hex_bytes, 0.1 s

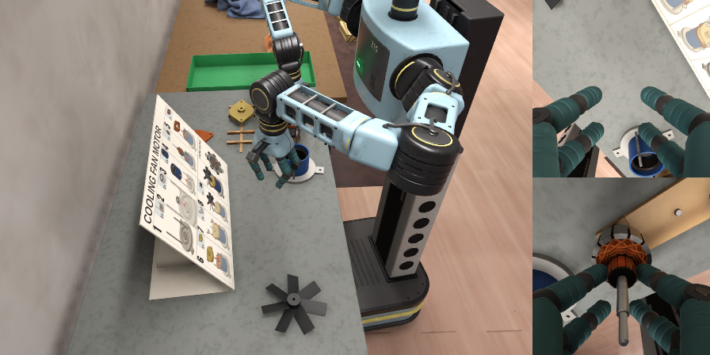R 71 783 1040, 15 99 -8, 50 -1 87, 21, tips 19 -18 132, 19 19 132, -19 14 131, -19 -17 131. L -2 679 696, 0 100 0, -84 0 54, 32, tips 19 24 131, 19 -24 131, -19 -24 131, -19 24 131. Base. Camera 866, -2 70 71, 100 3 0

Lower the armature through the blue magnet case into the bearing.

800800800800800800D068008008008008008008007EB7FA80080F800800800800800800800B6D800800800800800800800800800800800800800800800
